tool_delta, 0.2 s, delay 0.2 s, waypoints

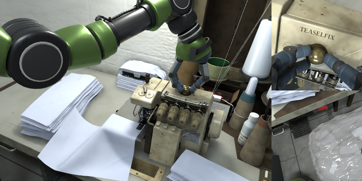R 144 411 112, 25 82 51, 77 15 -62, 126, tips 0 -75 146, 12 74 147, -12 74 147. L 159 337 569, 0 100 1, 96 1 -27, 17, tips 0 18 146, 12 -17 145, -12 -16 145. Camera 569, 2 53 85, 100 -3 0

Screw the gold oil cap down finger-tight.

R502501501500500500500 L500498520499498514485t500492498i500503501m500503500
